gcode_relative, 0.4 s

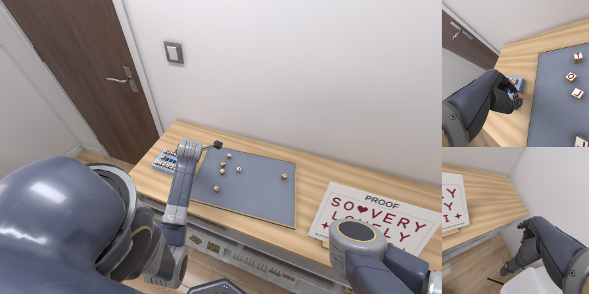R 334 -444 257, 0 0 -100, 68 -73 0, 72, tips 15 -12 123, 15 106 124, 6 44 75, -10 40 66, -22 39 60. L 437 395 88, 0 0 -100, -61 -79 0, 3, tips 15 -34 125, 15 -61 126, 7 -45 64, -10 -42 58, -22 -41 52. Base. Head 32 47. Camera 100 42 701, 58 36 -73, 53 -85 0

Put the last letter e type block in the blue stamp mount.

T1 G91 G1 X0.2 Y0.3 Z0.1 A0.0 B0.0 C0.0 S71.7
T2 G91 G1 X-5.1 Y73.5 Z0.7 A0.0 B-0.2 C27.1 S0.0
